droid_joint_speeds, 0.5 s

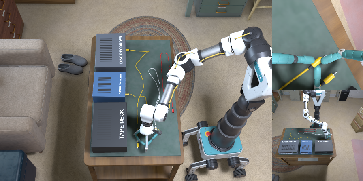R joints 59 8 -81 72 68 -64 36, 612 151 -4, 4 38 -93, 91 37 19, 14, tips 0 -14 167, 12 7 164, -11 6 167. Torso joints 434. Base. Camera 778 775 1785, -7 -50 -86, -99 11 2

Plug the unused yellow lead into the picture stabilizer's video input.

[0.00, 0.00, 0.00, 0.00, 0.00, 0.00, 0.00, 1.00, 0.000, 0.015, -0.010, -0.011, -0.007, -0.009, 0.015, -0.008, -0.010, 0.000, 0.000, 0.000, 0.000]
